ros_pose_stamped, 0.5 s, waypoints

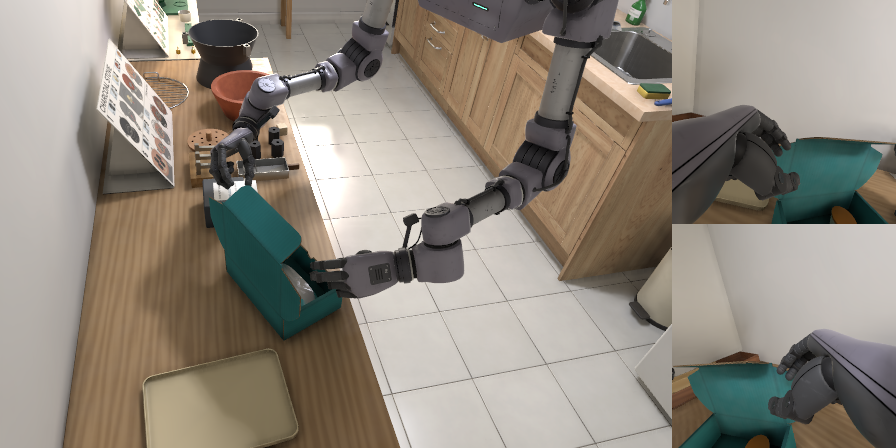R 516 -161 1027, 27 78 -56, 94 -9 33, 33, tips 15 23 124, 23 71 126, 5 71 125, -11 40 66, -27 38 59. L 518 156 1028, 27 -79 -55, -94 -8 -33, 32, tips 15 -23 124, 23 -71 125, 5 -71 125, -11 -40 66, -27 -37 59. Base. Camera 977 657 1748, -51 -54 -67, -77 63 8
right_pose: {position: {x: 0.5162, y: -0.1613, z: 1.0274}, orientation: {x: -0.599, y: -0.648, z: -0.432, w: 0.188}}
right_gripper: {position: 0.0328}
right_thumb: {thumb_x: 0.0148, thumb_y: 0.0229, thumb_z: 0.1244}
right_index: {index_x: 0.0226, index_y: 0.0707, index_z: 0.1258}
right_middle: {middle_x: 0.0050, middle_y: 0.0707, middle_z: 0.1252}
right_ring: {ring_x: -0.0113, ring_y: 0.0403, ring_z: 0.0658}
right_little: {little_x: -0.0271, little_y: 0.0377, little_z: 0.0593}
left_pose: {position: {x: 0.5184, y: 0.1563, z: 1.0277}, orientation: {x: 0.596, y: -0.649, z: 0.432, w: 0.190}}
left_gripper: {position: 0.0324}
left_thumb: {thumb_x: 0.0152, thumb_y: -0.0232, thumb_z: 0.1243}
left_index: {index_x: 0.0226, index_y: -0.0707, index_z: 0.1252}
left_middle: {middle_x: 0.0050, middle_y: -0.0705, middle_z: 0.1251}
left_ring: {ring_x: -0.0113, ring_y: -0.0398, ring_z: 0.0660}
left_little: {little_x: -0.0270, little_y: -0.0375, little_z: 0.0595}
base: {forward: 0.0000, left: 0.0000, turn_left: 0.000}

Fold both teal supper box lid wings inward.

right_pose: {position: {x: 0.5739, y: -0.2065, z: 1.0081}, orientation: {x: -0.686, y: -0.551, z: -0.367, w: 0.302}}
right_gripper: {position: 0.0327}
right_thumb: {thumb_x: 0.0154, thumb_y: 0.0227, thumb_z: 0.1245}
right_index: {index_x: 0.0227, index_y: 0.0705, index_z: 0.1257}
right_middle: {middle_x: 0.0050, middle_y: 0.0705, middle_z: 0.1244}
right_ring: {ring_x: -0.0114, ring_y: 0.0403, ring_z: 0.0659}
right_little: {little_x: -0.0272, little_y: 0.0380, little_z: 0.0588}
left_pose: {position: {x: 0.5769, y: 0.2001, z: 1.0087}, orientation: {x: 0.683, y: -0.553, z: 0.365, w: 0.307}}
left_gripper: {position: 0.0321}
left_thumb: {thumb_x: 0.0151, thumb_y: -0.0225, thumb_z: 0.1243}
left_index: {index_x: 0.0226, index_y: -0.0707, index_z: 0.1251}
left_middle: {middle_x: 0.0050, middle_y: -0.0701, middle_z: 0.1251}
left_ring: {ring_x: -0.0113, ring_y: -0.0398, ring_z: 0.0661}
left_little: {little_x: -0.0270, little_y: -0.0375, little_z: 0.0596}
